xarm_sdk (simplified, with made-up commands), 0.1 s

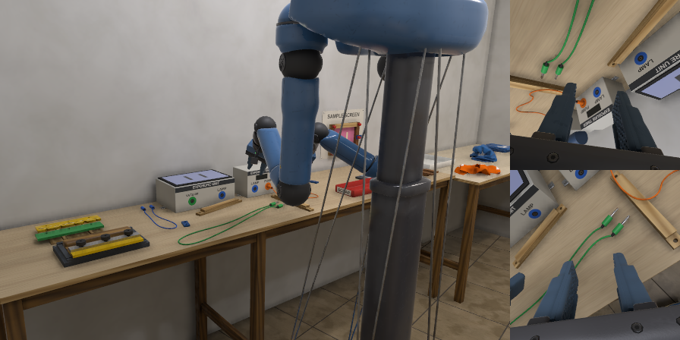R 410 -62 1003, 67 -5 -74, -36 -89 -27, 42. L 480 57 1010, 54 -25 -81, 78 52 36, 43. Base. Camera -764 1011 1371, 77 -59 -23, -60 -80 1
right.set_servo_cartesian([410.0, -61.9, 1002.7, -160.1, -38.2, -34.8])
right.set_gripper_position(377)
left.set_servo_cartesian([479.5, 56.7, 1009.7, 155.9, 27.9, 111.8])
left.set_gripper_position(385)
base.move(0.0, 0.0, 0.0)

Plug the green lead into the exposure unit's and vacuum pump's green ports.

right.set_servo_cartesian([406.3, -73.5, 997.6, -157.1, -35.6, -42.1])
left.set_servo_cartesian([488.7, 39.4, 1011.5, 175.4, 35.0, 140.3])
base.move(0.0, -0.1, 0.0)
